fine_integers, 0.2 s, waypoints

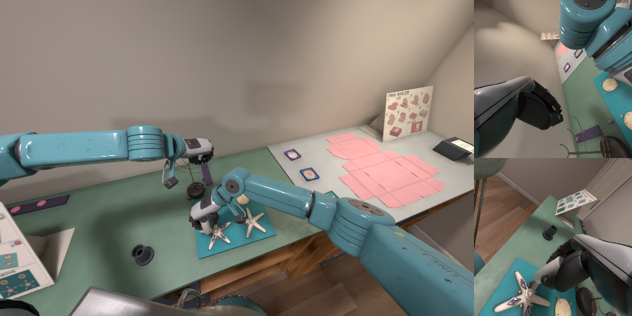R 335 160 108, -7 2 -100, -28 96 4, 21, tips 15 27 124, 21 63 126, 4 62 125. L 486 197 267, 36 17 -92, -70 70 -15, 8, tips 15 -35 124, 21 -57 125, 4 -59 125. Base. Head 10 44. Camera 129 14 648, 71 13 -70, 18 -98 0
33548,15986,10795,4432,-30394,-417,2070,1526,2724,12411,2099,6345,12576,410,6243,12484,48601,19672,26710,-10754,25093,134,794,1494,-3516,12424,2114,-5724,12542,412,-5896,12501,0,0,0,1762,7690

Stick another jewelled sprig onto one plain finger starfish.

34081,16317,10993,2068,-30707,-502,591,1607,3527,12218,2042,5732,12391,383,6105,12367,48371,19578,30257,-13225,26344,83,510,1518,-3689,12377,2104,-5601,12502,416,-5865,12443,-1,10,1,1768,7690
